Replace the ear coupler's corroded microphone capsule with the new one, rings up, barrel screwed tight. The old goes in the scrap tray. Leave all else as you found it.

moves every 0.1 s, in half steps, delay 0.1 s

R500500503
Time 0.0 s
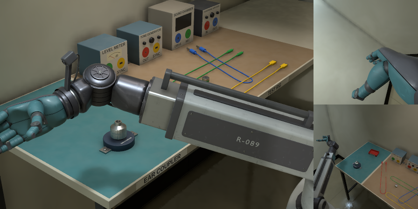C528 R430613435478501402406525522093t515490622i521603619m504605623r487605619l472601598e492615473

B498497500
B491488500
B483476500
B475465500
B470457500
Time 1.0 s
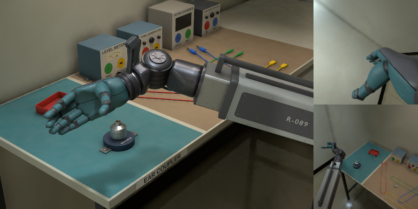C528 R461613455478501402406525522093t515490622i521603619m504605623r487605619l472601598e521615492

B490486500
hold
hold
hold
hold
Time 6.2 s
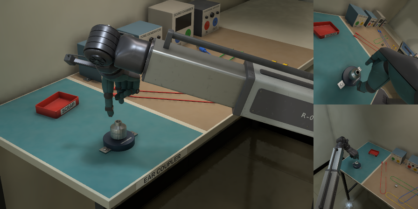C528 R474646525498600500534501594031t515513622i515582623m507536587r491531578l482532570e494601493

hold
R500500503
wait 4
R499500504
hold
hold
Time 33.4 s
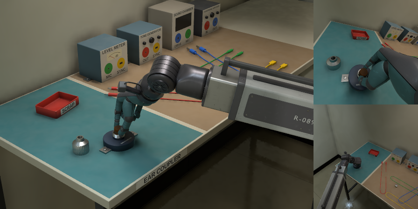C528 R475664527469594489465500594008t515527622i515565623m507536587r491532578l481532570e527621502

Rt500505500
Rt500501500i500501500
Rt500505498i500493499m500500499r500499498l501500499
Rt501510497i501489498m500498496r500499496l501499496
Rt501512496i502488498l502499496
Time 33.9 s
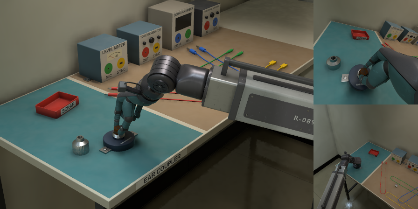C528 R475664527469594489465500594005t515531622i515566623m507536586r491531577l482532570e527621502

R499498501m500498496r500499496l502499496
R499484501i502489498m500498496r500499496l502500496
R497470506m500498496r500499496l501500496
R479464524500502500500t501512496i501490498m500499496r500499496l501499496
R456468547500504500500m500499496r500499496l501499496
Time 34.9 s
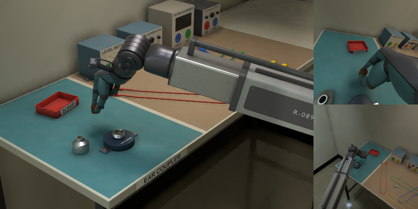C528 R457656546469595490471500596002t515531622i516564623m507531574r492529567l484531558e509614516

R424502579501510501500m500501498r500500497
R424504579501510501500
R424508576501508501500
R428516575500506500500m500500498r500500498
R432524571
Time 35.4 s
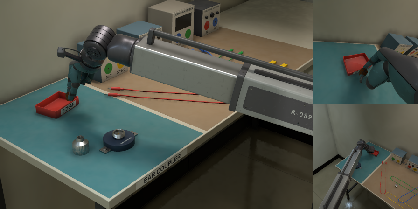C528 R439657564469595492477500597002t515531622i516564623m507532571r492529565l483531557e487614533

R448526552
R465522538501500501500
R483512520
hold
hold
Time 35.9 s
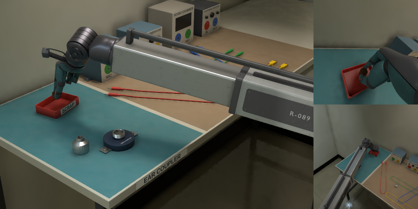C528 R426662577469595493479500598002t515531622i516564623m507532570r492529565l483531557e474618544

hold
hold
hold
R499514501
R497526500
R497530500
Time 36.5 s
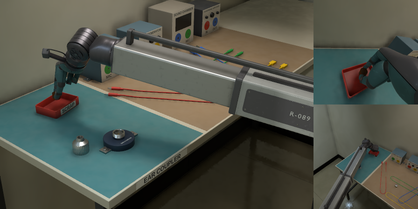C528 R426663577468595493479500598002t515531622i516564623m507532570r492529565l483531557e474619544

R500522500
R500518500
R499516501
R499510501
hold
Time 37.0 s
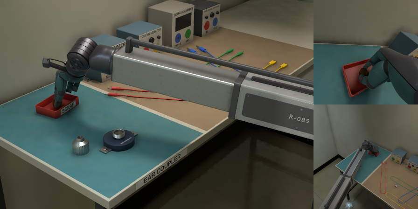C528 R426669576468595493479500598002t515531622i516564623m507532570r492529565l483531557e474625543

hold
Rt502509497i501493498
R500500500500502500500t500503499i500498499r500500499
Rt500499500i500501500r500500501
R500500500500502500500r499500500
Ri500501500r500500499
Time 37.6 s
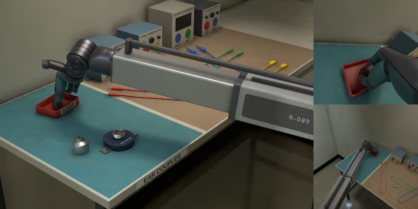C528 R426670576468595493480500598004t515530622i516564623m507532570r492529565l483531557e474625543

R501500501500502500500t500499500i500501500r500500499
R501498501t500497500i500503500
R500492500500502500500t500493500i500507500m500500504r500500503l500500502
R499472501500500500500t500493500i499508500m500501507r499501505l500500505
R504454504500498500500i499505500m500500509r499501505l499501510
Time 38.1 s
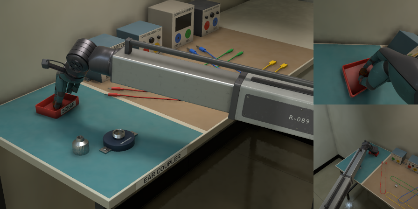C528 R426669576468595494481500598009t515526622i516569623m507532570r492528566l483531557e474625543

R530448513500500500500m500503510l499501506
R559454520500504500500m500502506r500501503
R583474527499508501500m500502505r500501503l500501502
R599490531499512501500r500501503l500501503
R606502535500514500500m499501503r500501503
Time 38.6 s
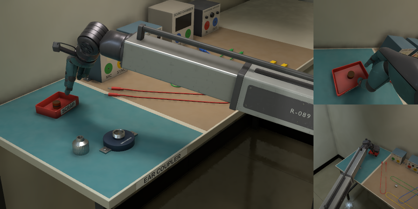C528 R437658580468594495483500599018t515521622i515574623m507534582r492530573l482532565e483616545

R609504535501514499500m499501503r500501503l500501502
R607504537501514499500l500501502
R606502535499514499500m500501502r500500502l500500504
R605502534499514499500
R606502535500514500500
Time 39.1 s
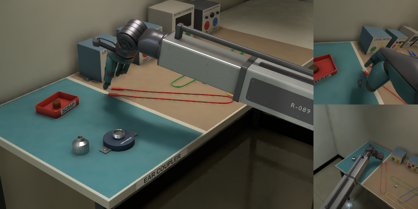C528 R465659589467594499496500600019t515521622i515574623m506535586r492531577l482533569e507616549

R607502537500514500500
R603502535500514500500
R603502535501516499500
R606502535500516497500
R606502535499514499500
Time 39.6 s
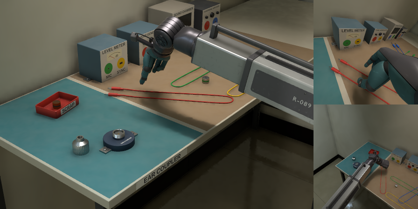C528 R493659598466594503509500600019t515521622i515574623m506536587r492531578l481532571e530617553

R606502535500514500500
R606502535501514499500
R606502535500514497500
R603502535500514497500
R603502535500514500500
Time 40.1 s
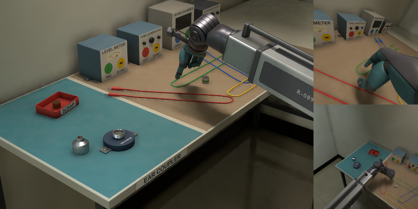C528 R521659607467594507521500598019t515521622i515574623m506536587r492531578l481532571e552618558

R602502534500514500500
R595502533501514499500
R575502527501512499500
R554502520501508499500
R527500510
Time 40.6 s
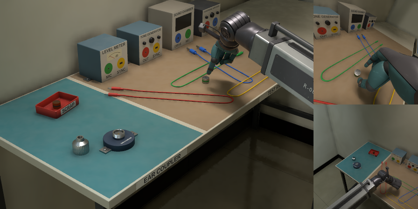C528 R545660615468594511532500595019t515521622i515574623m506536587r492531578l481532571e571619562

R508500503499502499500
hold
hold
hold
hold
R497502500
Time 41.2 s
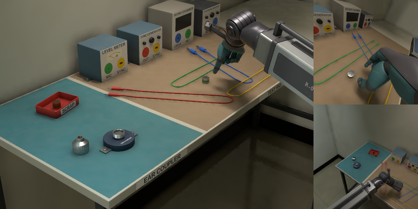C528 R551660616468594511534500594019t515521622i515574623m506536587r492531578l481532571e573619563

hold
R497500500
R497500500
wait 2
R482516504
R467530507
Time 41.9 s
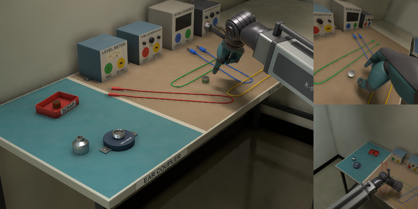C528 R550660616468594511534500594019t515521622i515574623m506536587r492531578l481532571e573619563

R463538508
R469538508
R477534506
R484526504
R492514503
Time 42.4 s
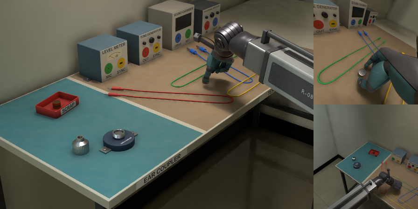C528 R542670618468594511534500594019t515521622i515574623m506536587r492531578l481532571e566626565

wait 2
Rt500502500
Rt500505500i500496500
Rt500508500i500493500
Rt500510500i501490499
Rt500502500i500498500l501500500
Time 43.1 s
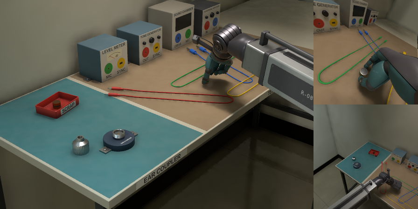C528 R542671619468594511534500594011t515527622i515569623m506536587r492531578l481532571e566627565

Rt500506498i500495499m500499497r500500497l501500498
Rt501510496i501491498m500498496r500499496l502499496
Ri502489498m500498496r500499496
R497496500m500498496r500499496l502499496
R494478494m500498496r500499496l502499496
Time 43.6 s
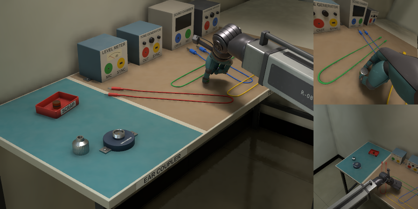C528 R542671619468594511534500594003t515531621i516565622m506534584r492530575l483531567e566627565

R487458484i501491498m500499496r500499496l501499496
R475442466t501509498m500499496r500499496l501499496
R462436450500498500500m501499496r500499496l501500497
R453456439500490500500m501499496r500499496l501500497
R449480432500480500500m500499496r500499496
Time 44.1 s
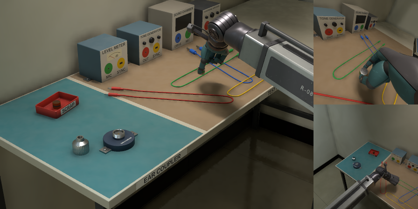C528 R536658610468594511533500594002t515531621i516565622m507532577r492529570l484530561e562618560

R442496425500476500500i501491498m500499496r500499496l500500498
R436500417500476500500
R432502412500476500500m500500497r500500497l500501499
R434500414499478501500
R434500414499478501500
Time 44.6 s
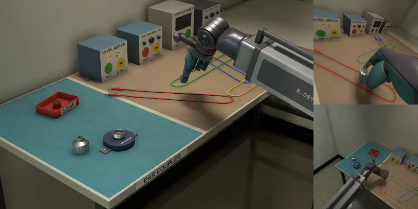C528 R522657591467594506515499599002t515531621i516565622m507531572r492528566l483530558e555617544

R435500412499478501500m500501498r499501498
R435500412499478501500
R432500412499476501500
R432502412500476500500
R432502412499478499500
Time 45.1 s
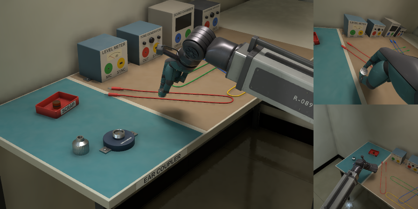C528 R503657565466594498493499600003t515531621i516565622m507533570r492529565l483531557e547617528

R432500412497478500500
R434500414499478501500
R434500414499476501500
R435500415499476501500
R441504424499480501500
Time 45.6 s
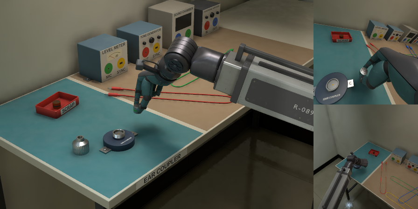C528 R485657542468594492473499596003t515531621i516565622m507533570r492529565l483531557e536617513

R449508435499486501500
R460516449497490500500
R472520463
R484514482
R494504494500500500500
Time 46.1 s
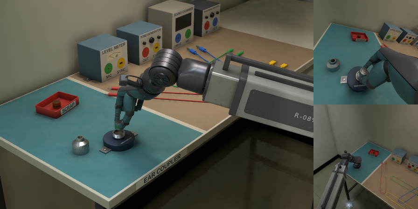C528 R475660527469594488464500593003t515531621i516565622m507533570r492529565l483531557e528619503

hold
hold
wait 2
R501500504
hold
hold
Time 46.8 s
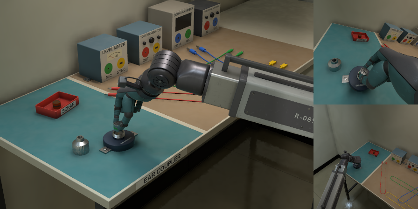C528 R475660527469594488464500593003t515531621i516565622m507533570r492529565l483531557e527619502

Rt502510497r500500498
hold
hold
R499502501
R499508501
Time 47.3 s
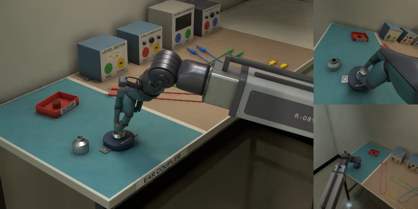C528 R475660527469594488464500593002t516531621i516565622m507533570r492529564l483531557e527619503

R499512501
R501512501
R501512501
R499512501
R499508501
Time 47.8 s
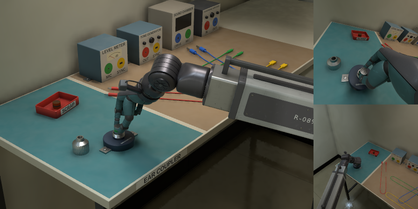C528 R475663527469594488465500593002t516531621i516565622m507533570r492529564l483531557e527621502

R499504501
hold
hold
R500502503500502500500t500505498i500495499r500500499
Rt500501500i500501500r500500501l500500501
R499502501500502500500t500499500r499500500l499500500
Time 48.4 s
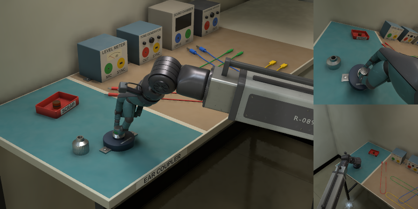C528 R475664527469594488465500594003t516531621i516565622m507533570r492529564l483531557e527622502

Rr500500499l501500500
R499502501500502500500t500499500i500501500r500500499l501500500
Rt500499500l501500500
R499498501500502500500t500494500i500505500m500500501r500500501l500500501
R499492501t500486500i500510500m500502505r499501505l500501505
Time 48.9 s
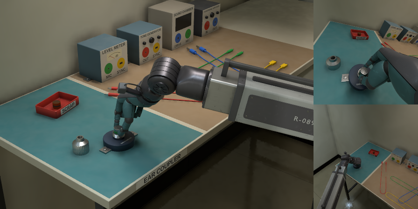C528 R475664527468594489467500594006t516529622i516568622m507533570r492529565l483531557e527622502

R497476500500498500500t499485500i499514500m500502508r500501506l500500505
R493462499500494500500t499488500i499512500m499502512l500501509
R482468496503486494500t499494500m499502511r500501503l500500505
R472486492507478490500i500502500m499502508r499501503l500500506
R460496486510472487500r499501503l500500505
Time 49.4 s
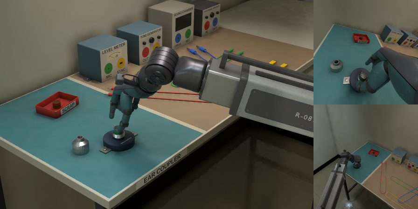C528 R472658526472595489460499592031t515513622i515583623m506535583r492530572l482531565e525617502

R455500483511468486500m500501502r499501503
R452500483511468486500r500501503
R453500484510468487500m500500501l500501502
R452500483510468487500
R453500484511470486500r500500501
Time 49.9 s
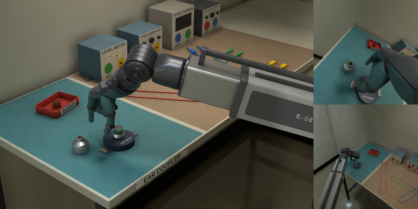C528 R461658522487599492436497577032t515513622i515583623m506536586r491531577l482531570e514615502

R455502483511470486500
R459502484510472487500
R467500487507478490500
R477498492504486493500
R489500497503492497500l500501501
